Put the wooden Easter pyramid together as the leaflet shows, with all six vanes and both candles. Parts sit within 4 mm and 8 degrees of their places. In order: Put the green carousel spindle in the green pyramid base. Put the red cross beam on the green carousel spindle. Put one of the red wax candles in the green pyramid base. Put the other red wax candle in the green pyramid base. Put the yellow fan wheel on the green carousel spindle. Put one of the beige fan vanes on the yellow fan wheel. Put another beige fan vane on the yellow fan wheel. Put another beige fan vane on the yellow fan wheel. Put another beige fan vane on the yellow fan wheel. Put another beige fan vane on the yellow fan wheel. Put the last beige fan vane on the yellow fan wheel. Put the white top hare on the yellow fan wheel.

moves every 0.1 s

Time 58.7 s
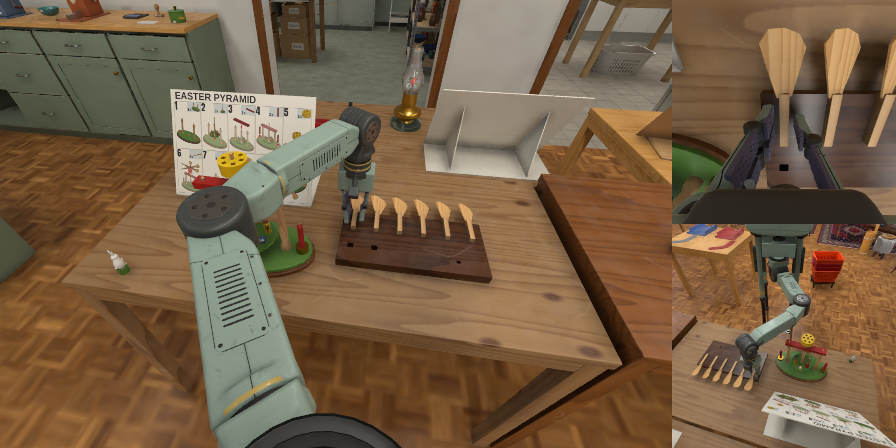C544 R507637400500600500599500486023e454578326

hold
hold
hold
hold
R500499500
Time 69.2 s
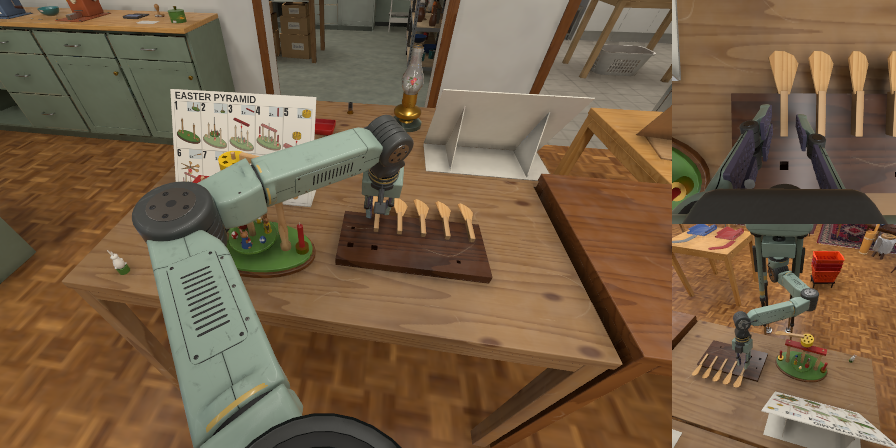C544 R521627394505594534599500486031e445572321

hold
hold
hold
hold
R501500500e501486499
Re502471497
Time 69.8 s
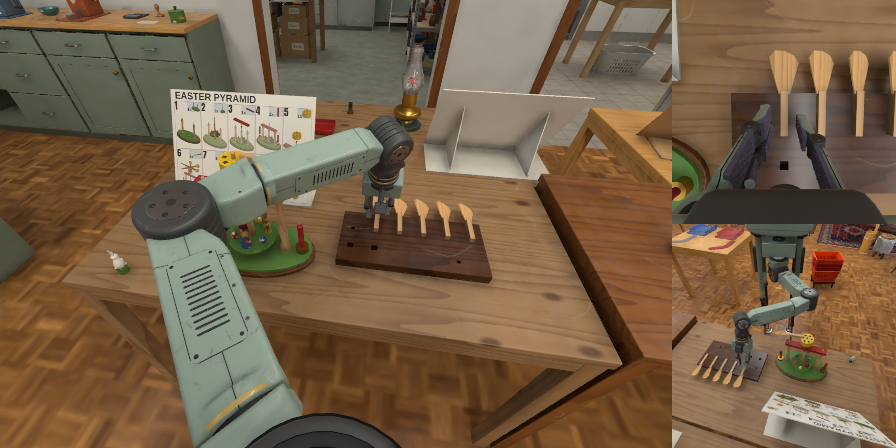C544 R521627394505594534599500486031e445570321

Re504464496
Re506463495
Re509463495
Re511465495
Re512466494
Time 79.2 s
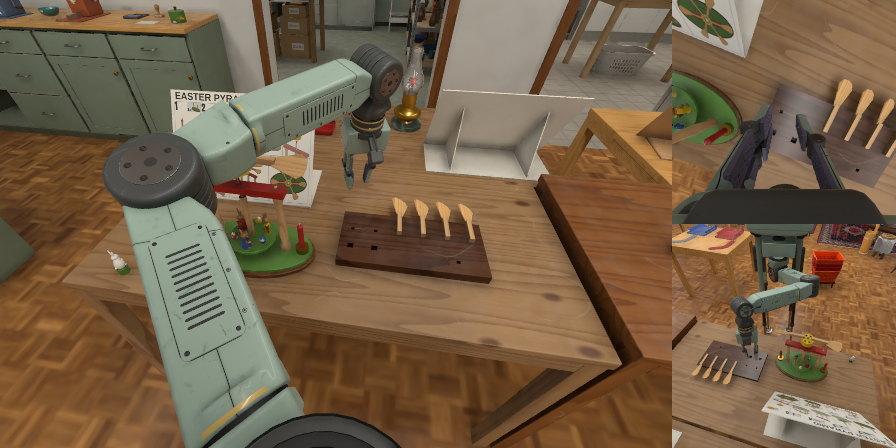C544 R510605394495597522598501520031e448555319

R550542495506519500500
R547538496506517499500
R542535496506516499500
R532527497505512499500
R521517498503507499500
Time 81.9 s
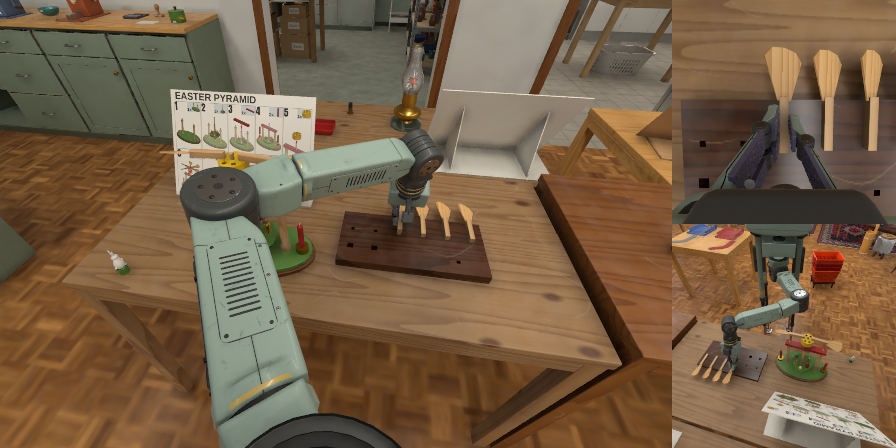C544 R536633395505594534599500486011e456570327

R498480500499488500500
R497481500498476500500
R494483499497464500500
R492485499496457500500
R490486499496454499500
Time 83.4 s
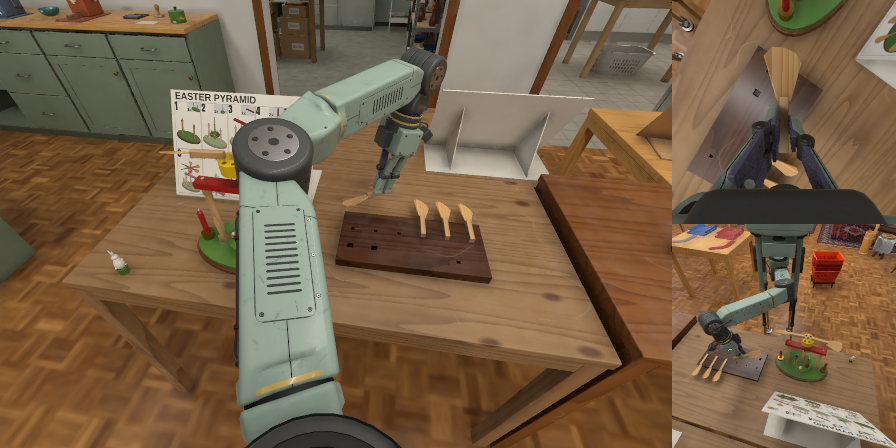C544 R520607393480597488450500587011e475555331

R477480499499453501500
R475479499498452501500
R474479499498454501500
R473479499498453501500
R471480499498454500500
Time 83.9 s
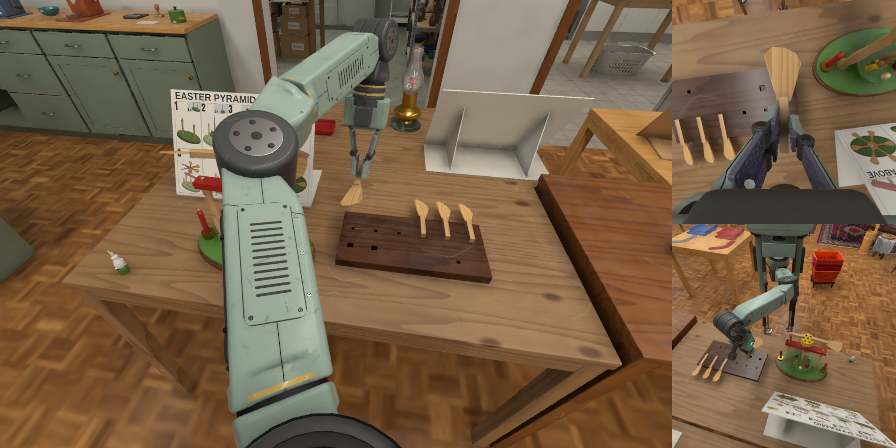C544 R507596393495596474402500518011e471552328

R469480499498453500500
R469481498498452500500
R470482498498454500500
R468482498498453499500
R466482498498452499500
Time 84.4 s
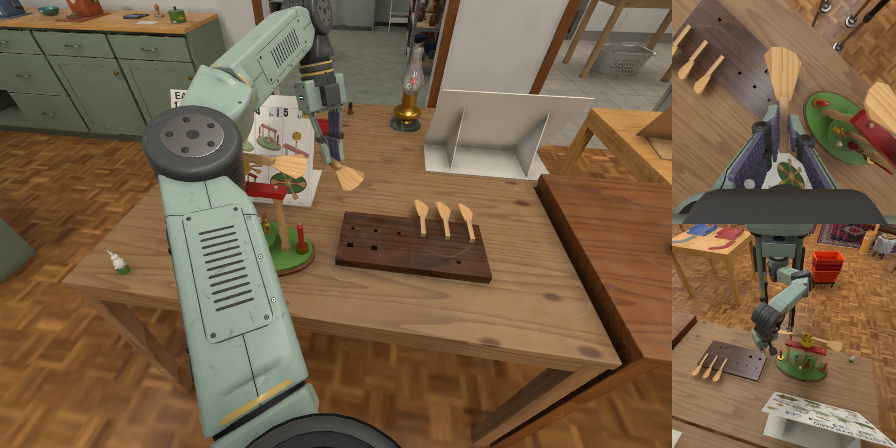C544 R490585392519596477423500436011e455547320

R467483498499454498500
R467484498499453498500
R466484498499453498500
R466485498499454499500e469492468
R465485498500453499500e468499469
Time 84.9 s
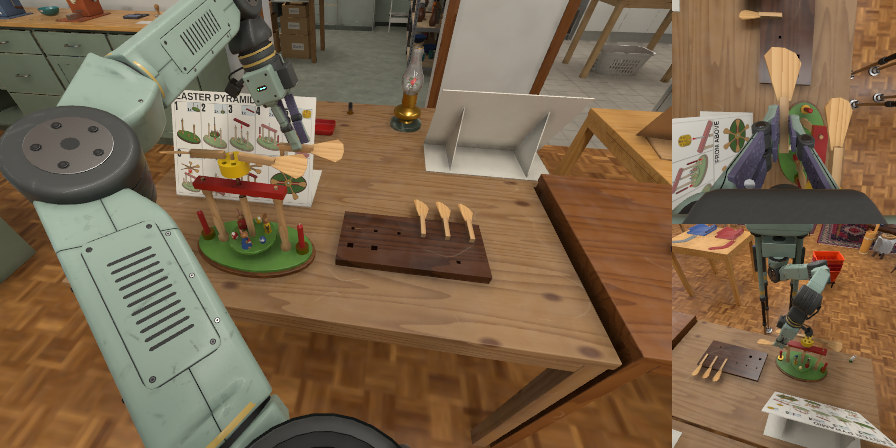C544 R472577390532595499498500400011e437541305

R465486498500453498500e469506471
R464486498500453498500e474505472
R467487498500457499500e481501475
R476491498500468500500e488497481
R485494499500479500500
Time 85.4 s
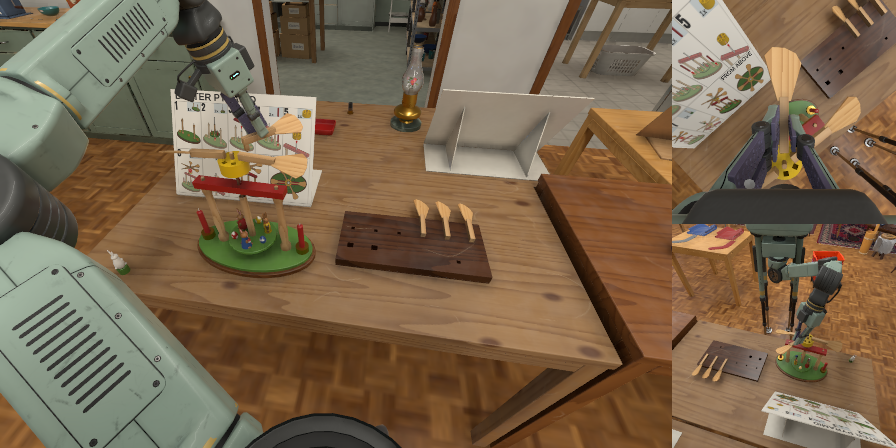C544 R455570389525594523569500427011e426542291

R492498500500489500500
R496500500500496500500
R499500500500499500500
hold
hold
hold
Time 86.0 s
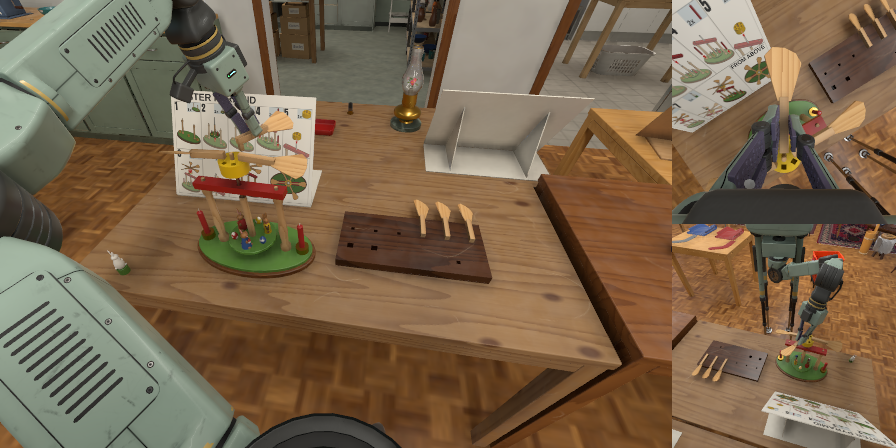C544 R453569389522594526576500435011e425541289

hold
R499502499
R498503498
R498504497
R499505498
R499505499
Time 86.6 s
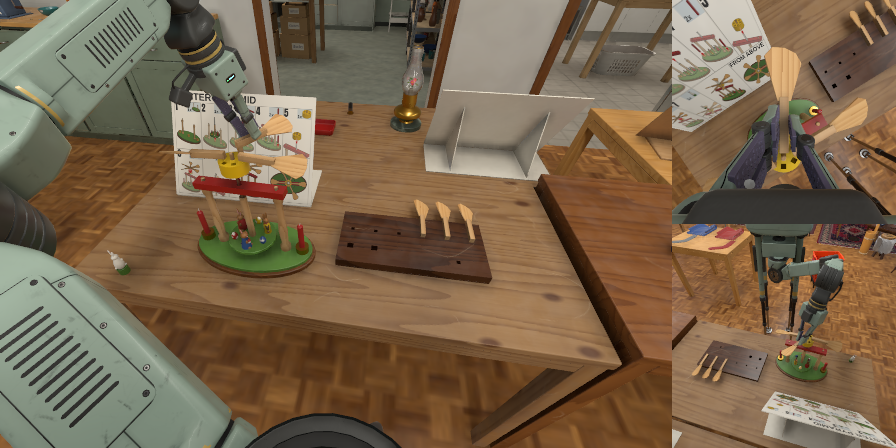C544 R452571388522594526576500435011e424542288

R499506500
R499506500
R500506500
R500505500
R500505500
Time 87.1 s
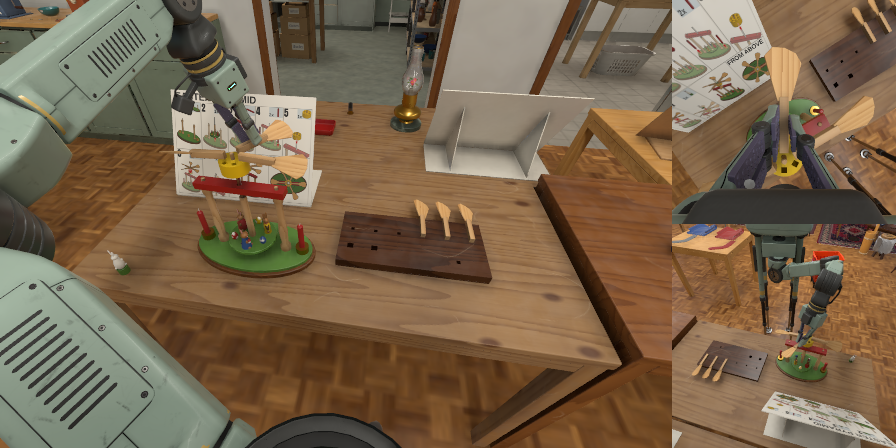C544 R452574388522594526576500435011e423543287

R500504500
R500503500
hold
hold
R500500500500500500511
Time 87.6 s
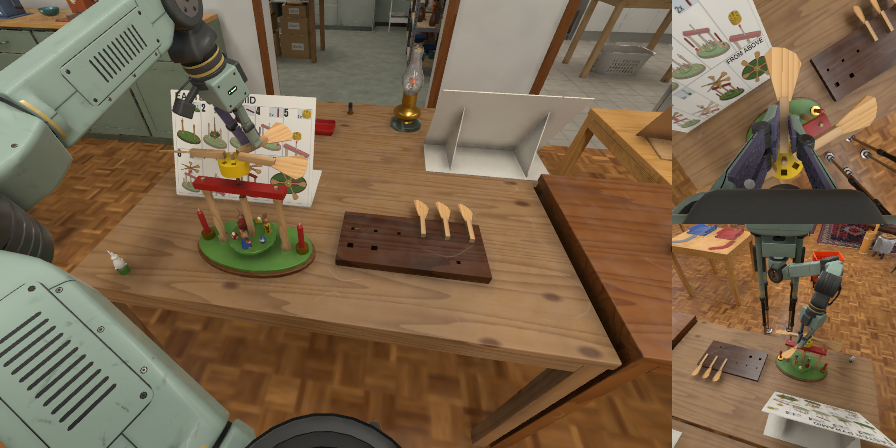C544 R452575388522594526576500435011e423544287

hold
hold
hold
R500499500
R499493498
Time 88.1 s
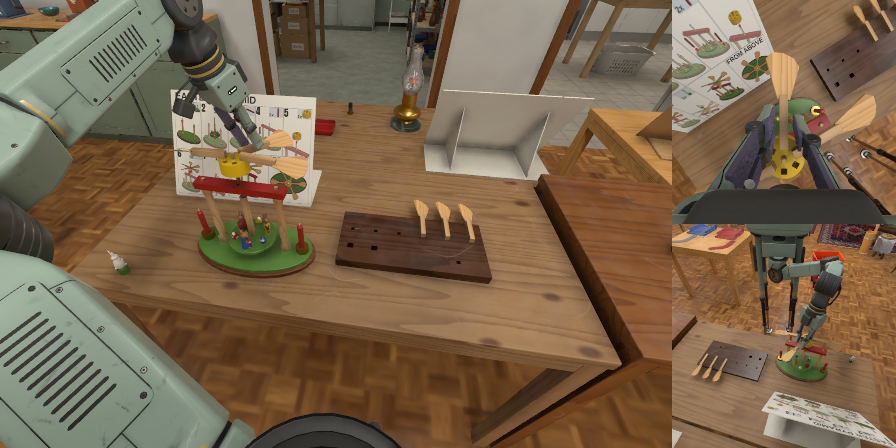C544 R452575388522594526576500435022e423544287

R498487496500501500500
R498484496499507501500
R500485497497516504500
R506488499495528507500
R510490500494538509500
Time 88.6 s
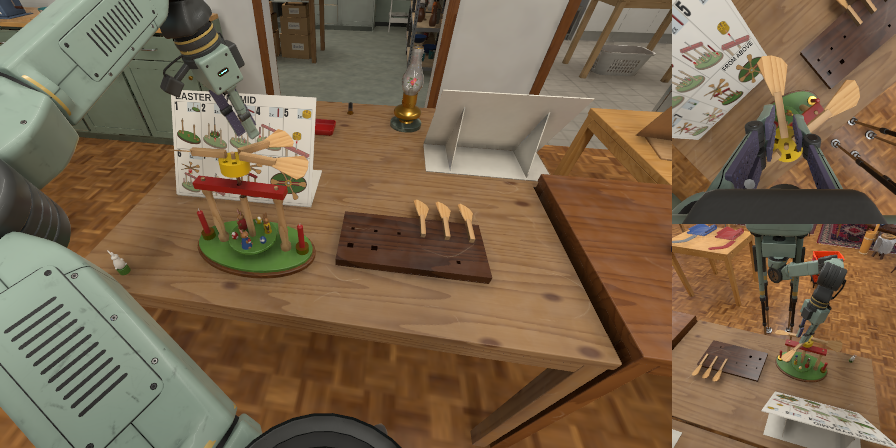C544 R452568386522596517560501420023e427541292

R514492501495544510500
R515495501497545511500
R516497501499547511500
R516499501500546509508
R518500502502547508500
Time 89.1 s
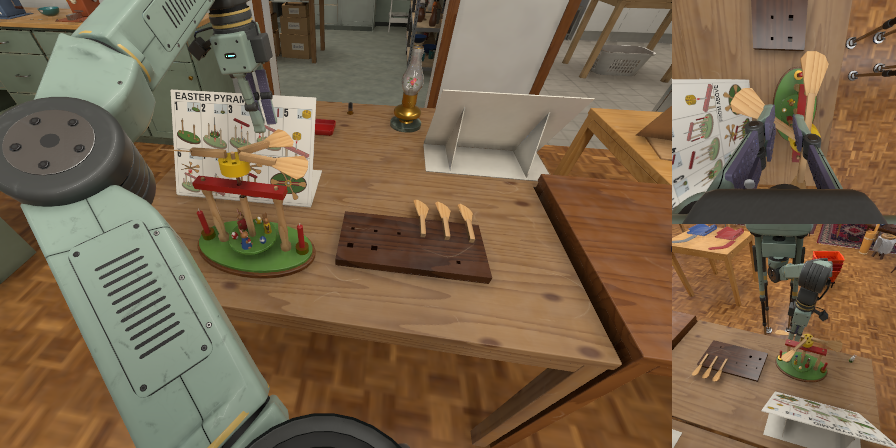C544 R460565387510599498480500402024e440539306

R519502503503547507500
R521503502504547505500
R522505502504548504500
R522506502504547503500
R524508502503546502500
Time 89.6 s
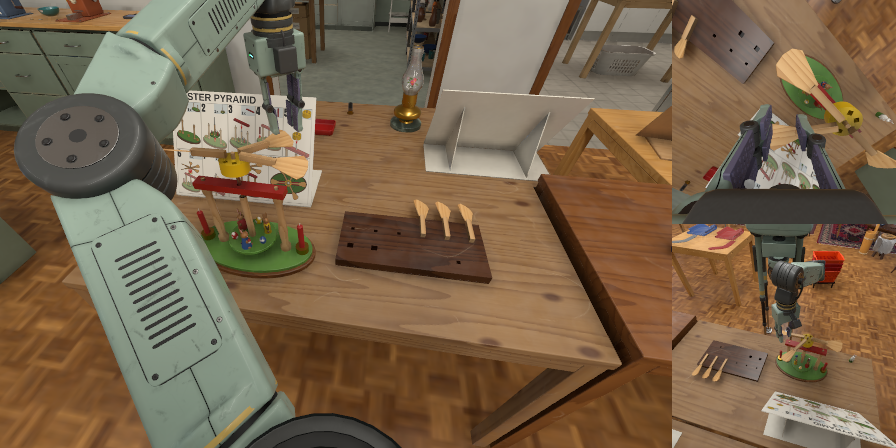C544 R471567388499600501412500452031e443540309

R526510503503547501500
R527511503502547500500
R528514502502546499500
R529516502501547499500
R530518502501548499500
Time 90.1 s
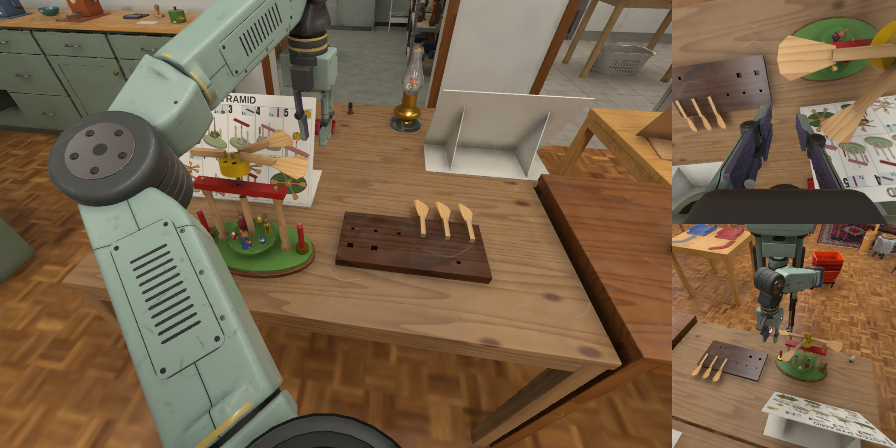C544 R485574390502600505406500535031e444546313

R532520502501548500500
R532522501501547500500
R533523501500547500500e512509511
R534525502500547500500e515510513
R535526502500547500500e517514515
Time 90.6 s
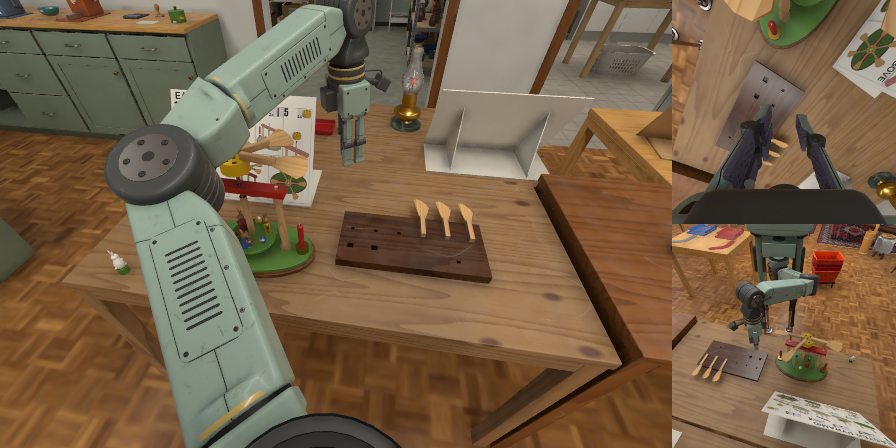C544 R503586391505600502468500595031e450552320

R535528501500547500500
R536529501500547501500
R538532502500548501500e524507513
R538533502500547501500e524505511
R537533502501546501500e524513512
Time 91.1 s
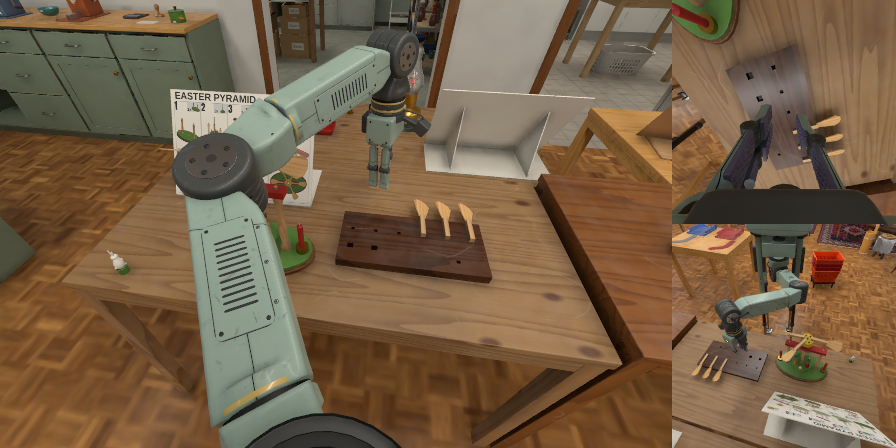C544 R522602392503600497551501586031e461559327

R538535502502547500500
R540537502502548500500
R539536502502546501500
R540536501502545501500
R535533502502540500500
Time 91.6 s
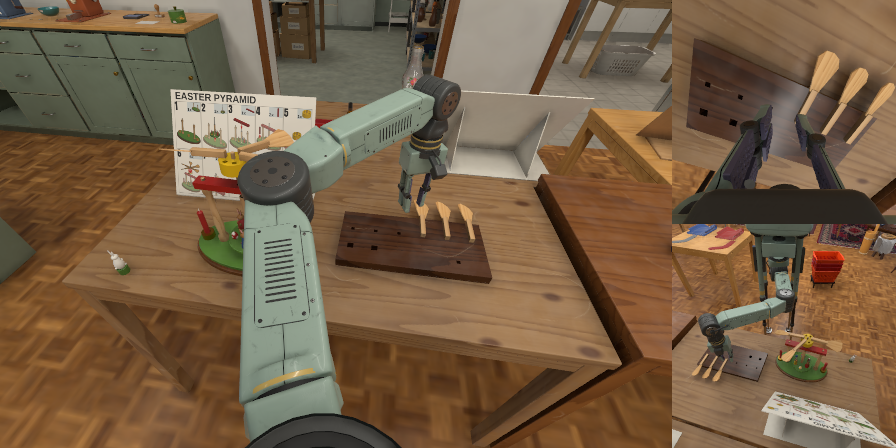C544 R543621393500600498598501518031e477569334

R526525501502529499500
R514515501501517499500
R507507500501509500500
R503502500
R501500500500501500500
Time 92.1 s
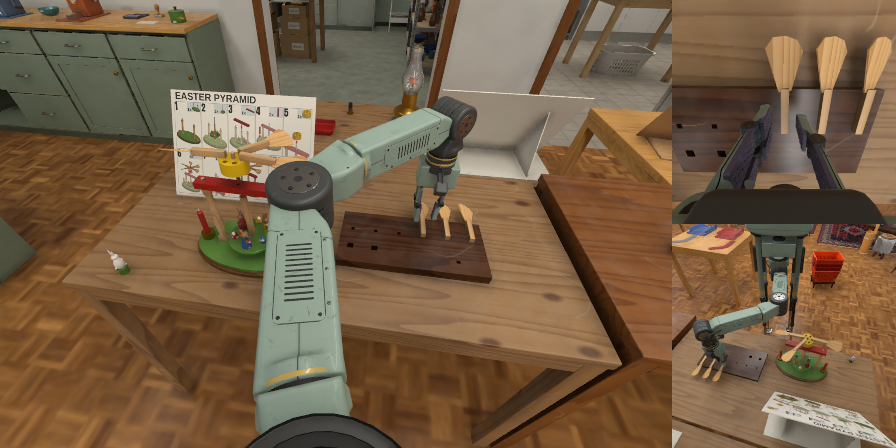C544 R551629393500600500599500486031e483573335

hold
hold
R500505500500499500496
R500510500
R500515499
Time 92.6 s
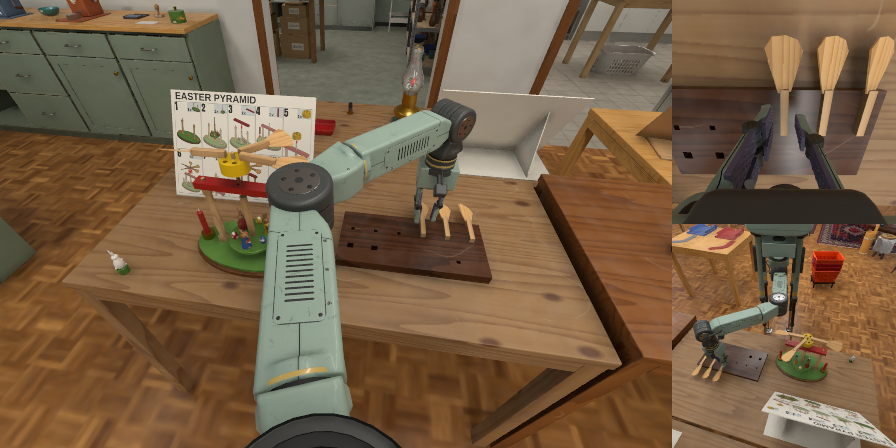C544 R551631393500600500599500486027e483574335

R500517499
R500516500
R500512501500500500474
R500506500
hold
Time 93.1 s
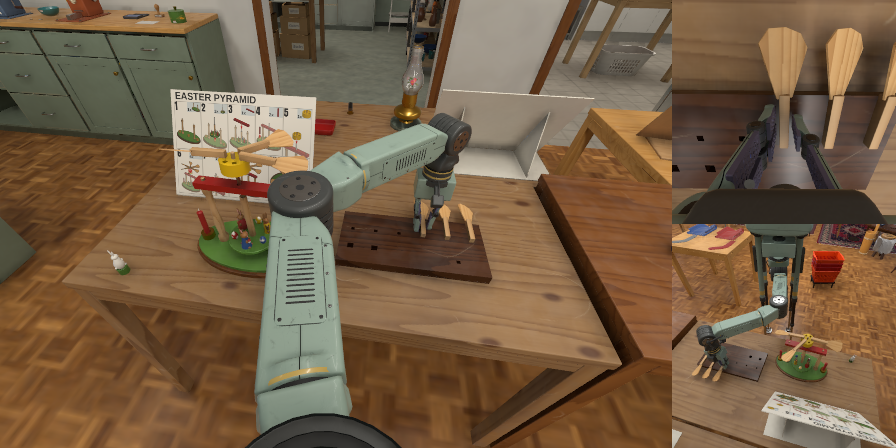C544 R551638393500600499599500486016e482577335

hold
hold
hold
R500499500
R500493500
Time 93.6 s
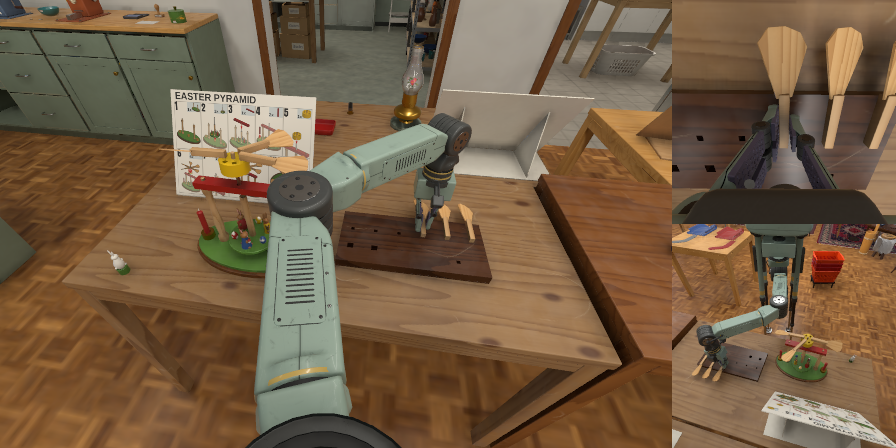C544 R551638393500600500599500486011e482577335

R500486500
R499476500
R496467500500498500500
R487458498500492500500
R476451495500485500500
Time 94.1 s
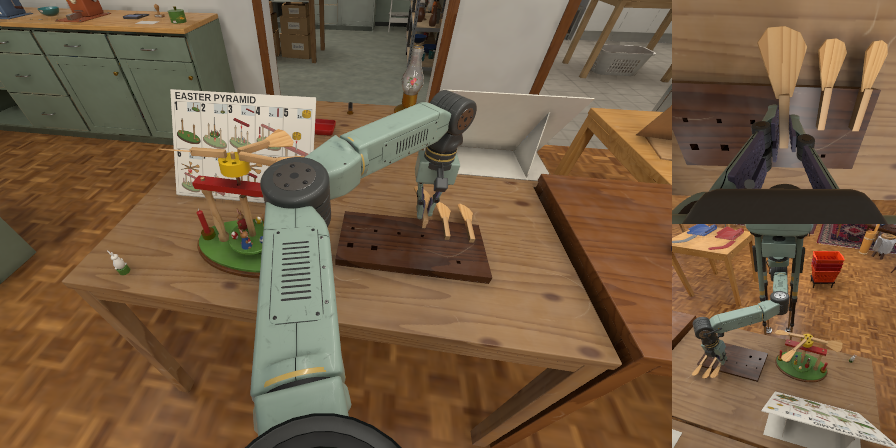C544 R549623393500600500600500491011e480570334

R467449493500480500500
R461450491499476500500
R459452490499476500500
R458452491499477500500
R458451491499478500500
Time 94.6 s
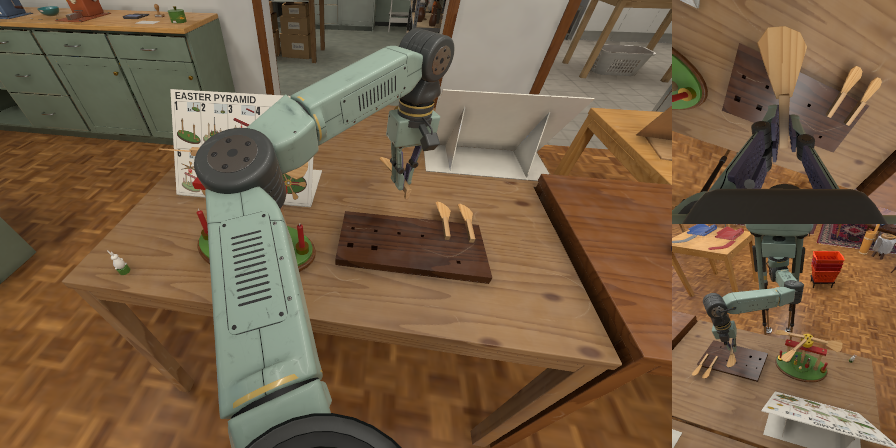C544 R529597388500600501595500531011e465556328

R459451490499478500500
R458452490499477501500
R455454490499476501500
R452458489500473500500
R448461488500470500500
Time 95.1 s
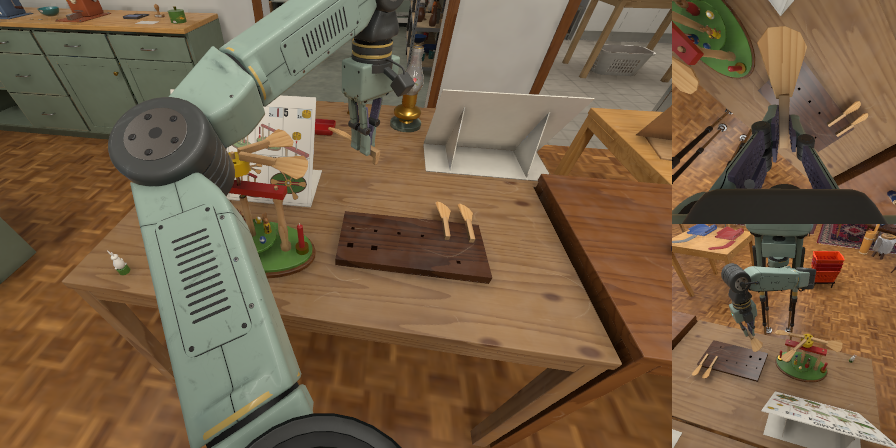C544 R506572383500600500573500568011e452543317

R445468488499467500500
R444476488499466500500
R441483488499463500500
R437489487499459501500
R438498487500458501500
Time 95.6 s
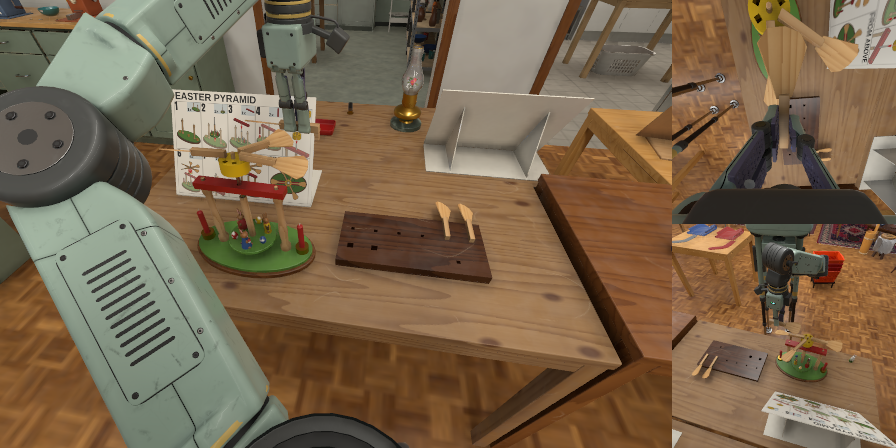C544 R475560375501600500515500599011e438536302

R438506488500458501500
R438512488500458500500
R441516489500458500500
R446519490500461500500
R455518492499467500500
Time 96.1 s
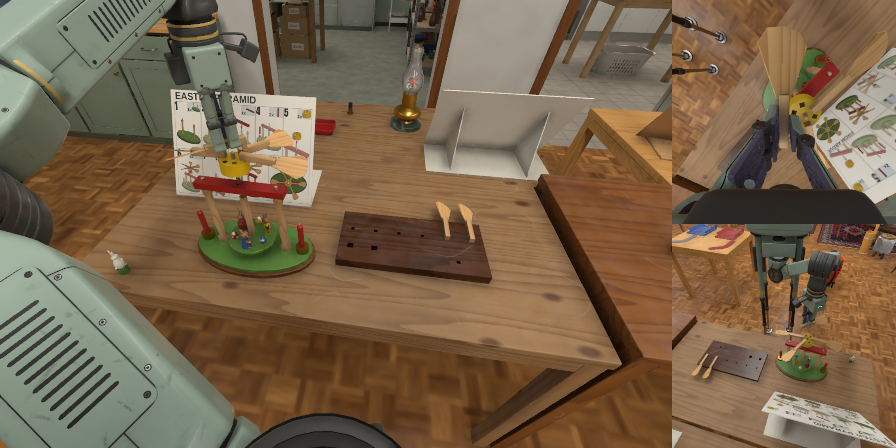C544 R444567369500600500442500581011e426537286

R471513495500478500500
R482509497500486501500
R492504498500494501500
R497502499
R499501500500499500500
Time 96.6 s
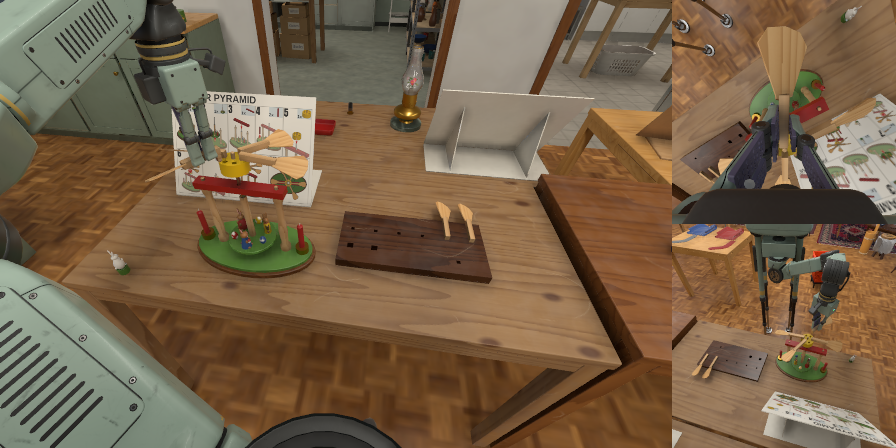C544 R435571367500600500424500565011e423538282

hold
hold
R500499500
hold
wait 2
R501501501
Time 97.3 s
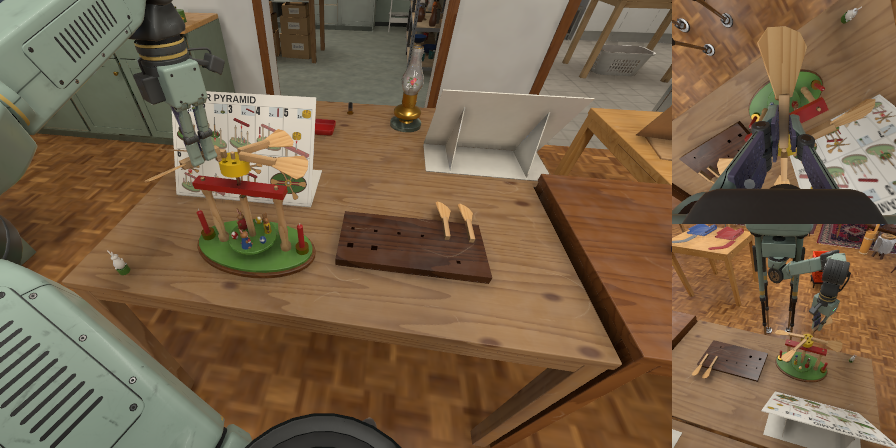C544 R434571367500600500424500565011e423538282

R502501502
R503502504
R503502504
R503503503500501500500
R502504503
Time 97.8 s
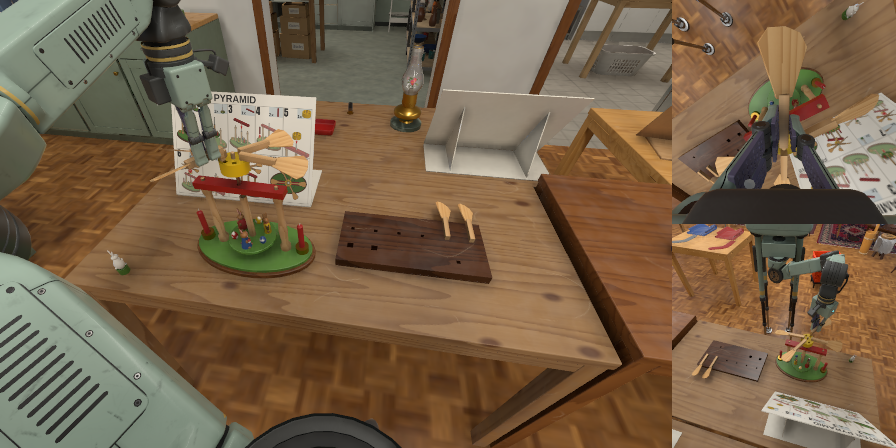C544 R436572369500600500424500565011e423539284

R501505502
R500505500
R500505499
R500505499
R500506500
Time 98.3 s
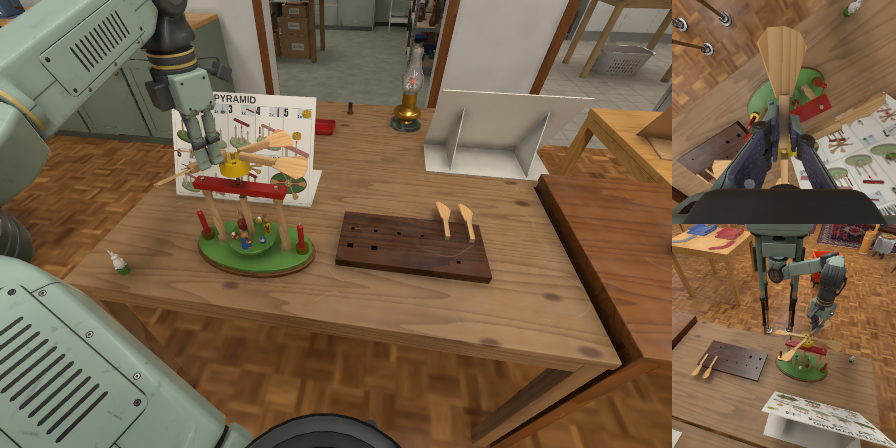C544 R436575369500600500424500565011e423540284

R499506500
R500505500
R500504500
hold
hold
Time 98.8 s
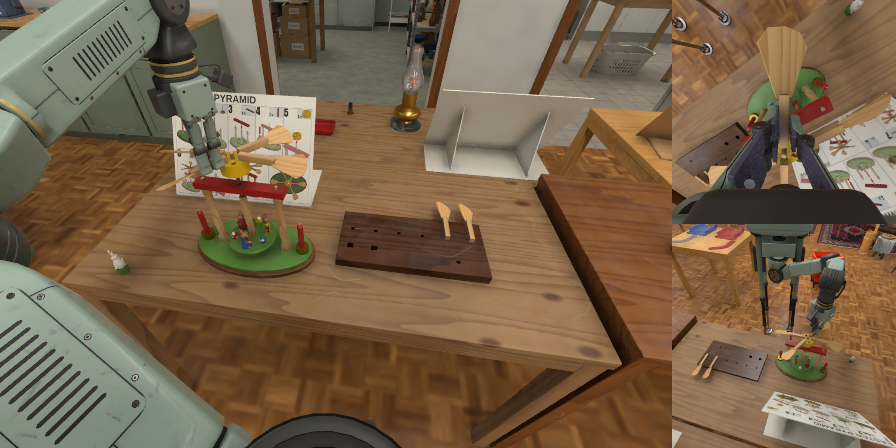C544 R436577369500600500424500565011e422541283

hold
R500500500500500500511
hold
hold
hold
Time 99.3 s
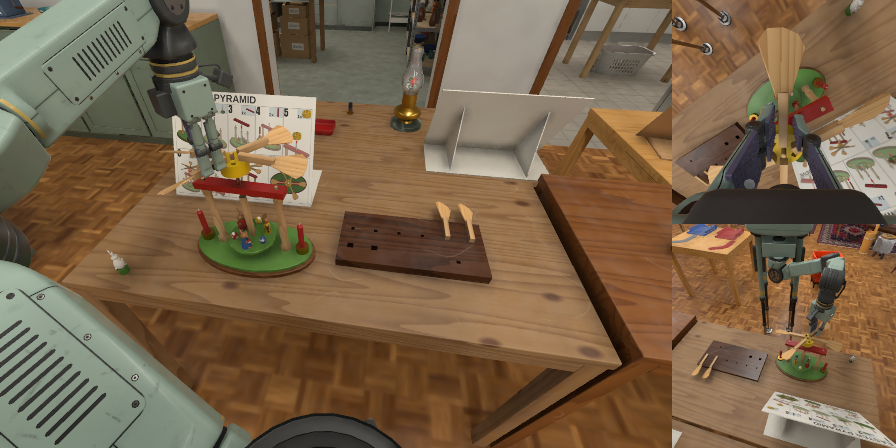C544 R436577369500600500424500565023e422541283

hold
hold
R500496500
R500490500
R504484500500502500500
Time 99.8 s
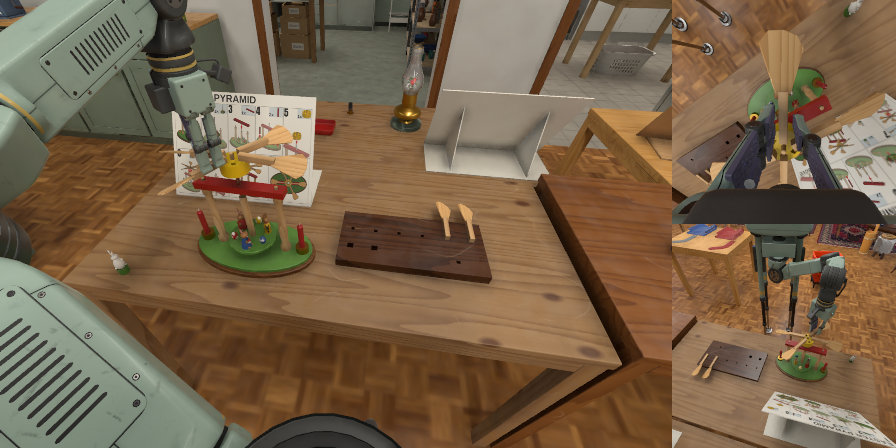C544 R436574369500600500425500566023e422540284

R510479500500505500500
R522478502500511500500
R539479504500519500500
R554483505500525500500
R561489506500527500500
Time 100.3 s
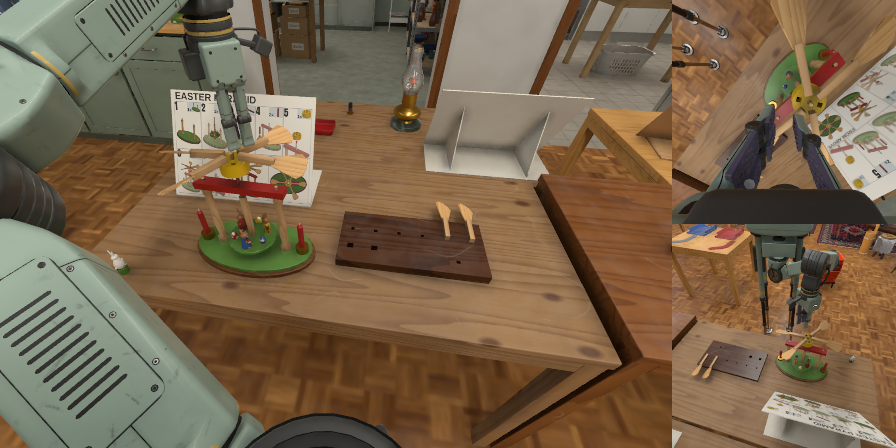C544 R454564371500600500448500585023e428536289

R563496507500525500508
R566501508500524500500
R563508508500522500500
R562516508500521500500
R560523509500521500500
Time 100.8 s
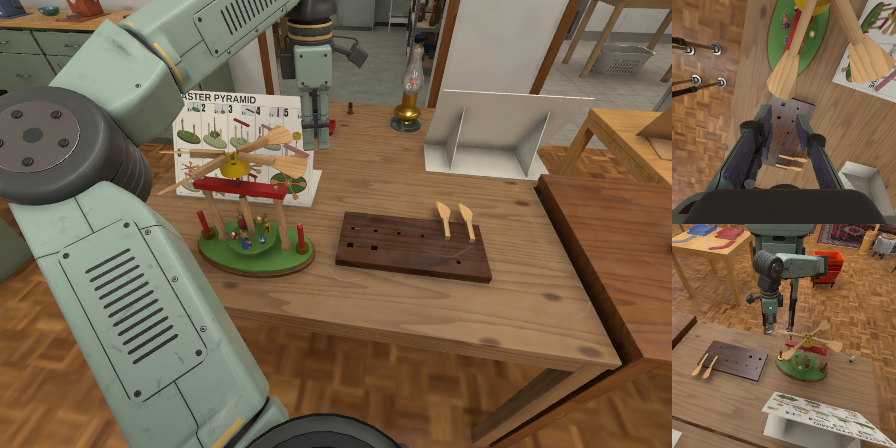C544 R488568375499600500488500599031e440537304

R557529510500523499500
R556533510500526499500
R554536510501528499500
R552537509501530499500
R551539510500532500500
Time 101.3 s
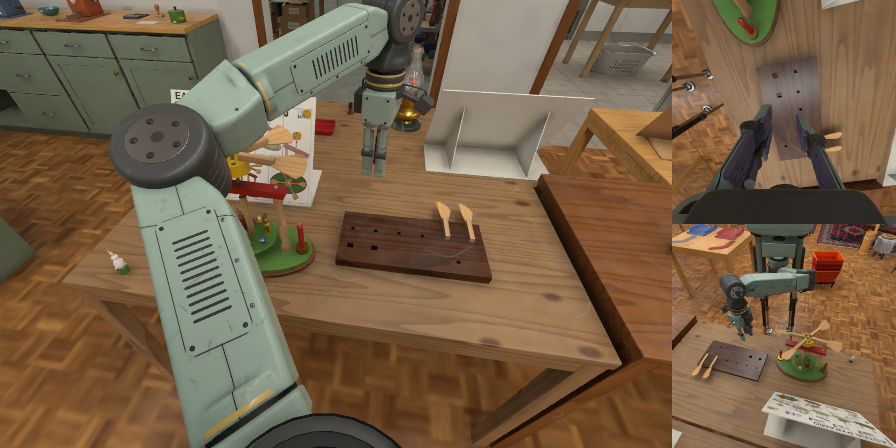C544 R517586381500600500538500592031e453546319

R550541510500534500500
R549541510501535499500
R549541510501536499500
R549542510501537499500
R548543510501538500500
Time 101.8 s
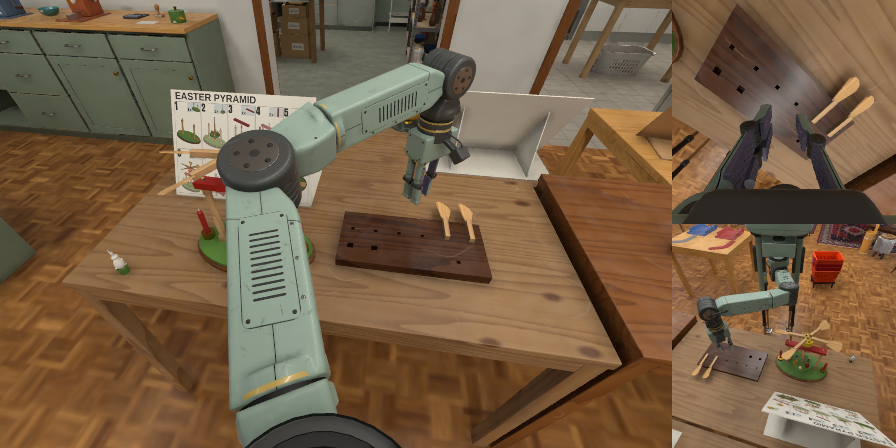C544 R544609386500600499587500549031e471559331

R548543510501539500500
R544540509500537499500
R539536509500533499500
R530528507501526500500
R519518505501517500500
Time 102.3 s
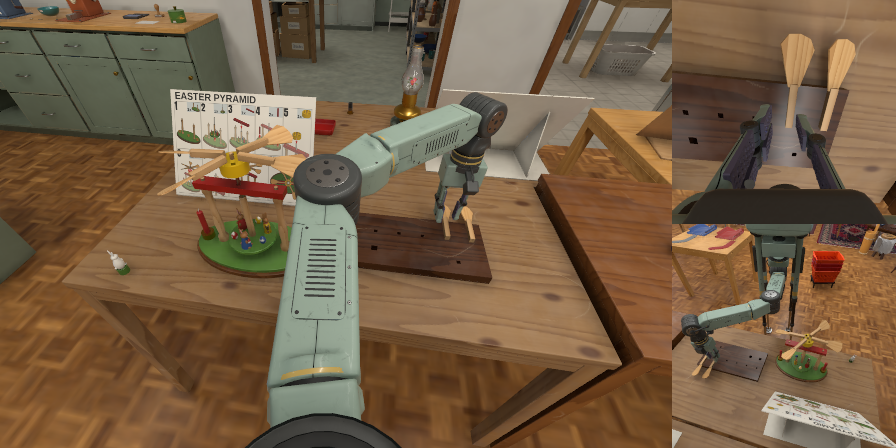C544 R564627390499600499600501492031e492570335

R510509503501509499500
R504504502501504499500
hold
R500500500
hold
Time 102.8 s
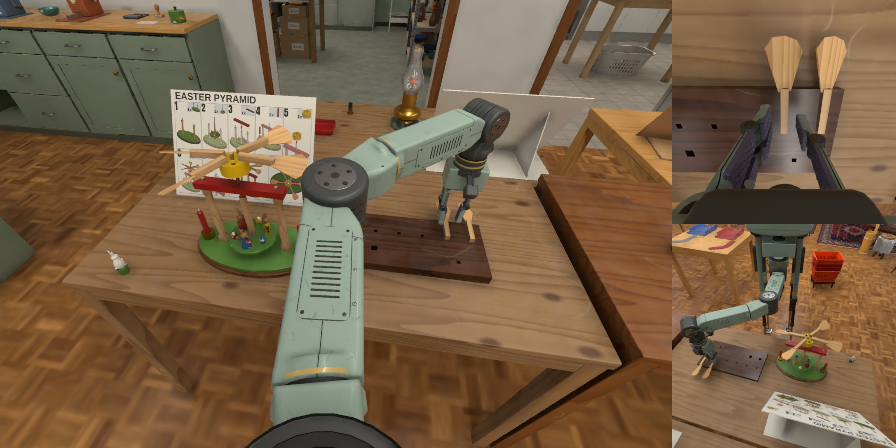C544 R566629391500600500599500486031e495572336

hold
R500504500500500500496
R500510500
R500516500
R500517500
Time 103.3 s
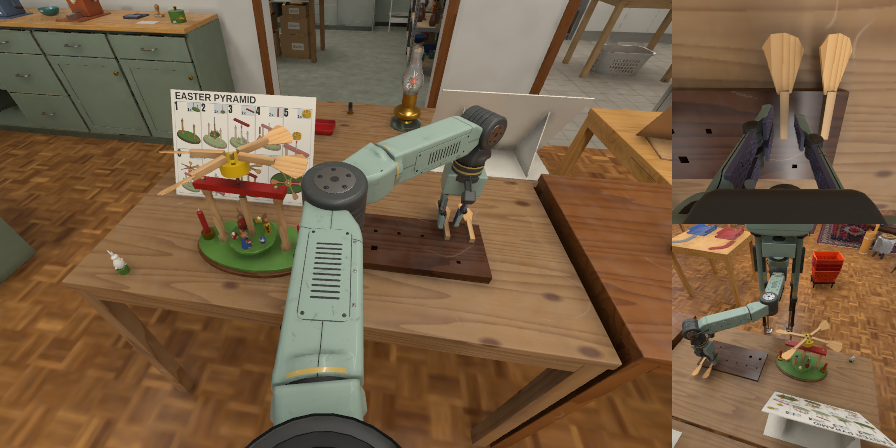C544 R566634391500600500599500486027e495574336

R500515500
R500512500500500500474
hold
hold
hold
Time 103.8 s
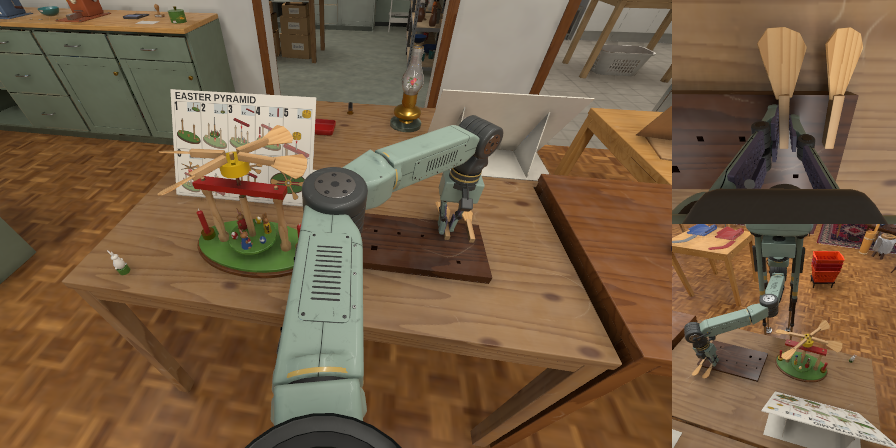C544 R566638391500600500599500486012e495576336

R500500500
hold
R500499500
R500493500
R500486500
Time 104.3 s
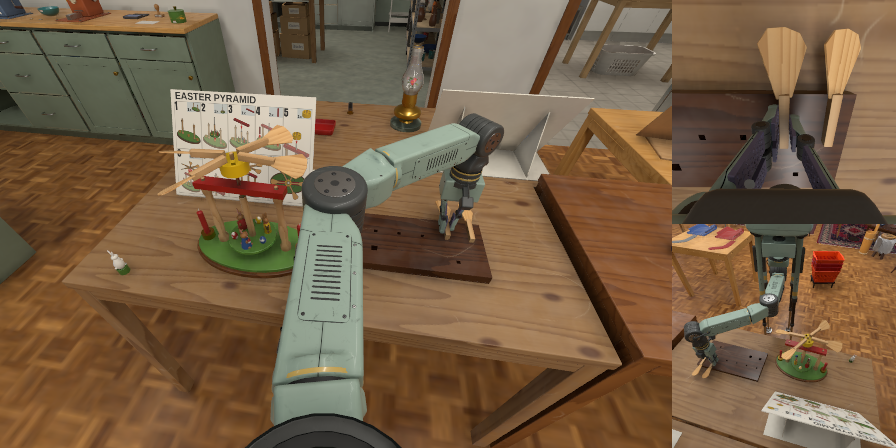C544 R566636391500600500599500486011e494576336

R499476500
R495467499
R484458499
R473452498
R462450498
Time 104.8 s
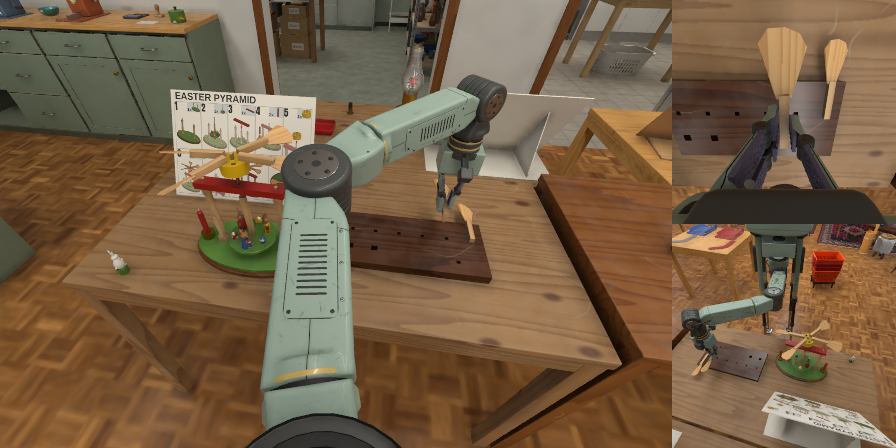C544 R558615390500600501599500486011e489566335

R456452498499499500500
R451457500499498500500
R449460501499497500500
R448460502499496501500
R448462502499496501500
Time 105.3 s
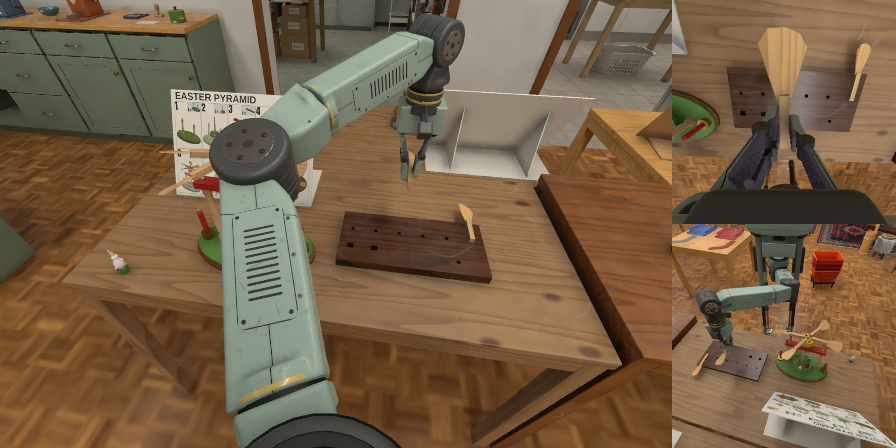C544 R532593390500600500600500491011e471555329

R445462503500495501500
R445464504500495500500
R444465504500495500500
R444467504499495500500
R443469504500494501500
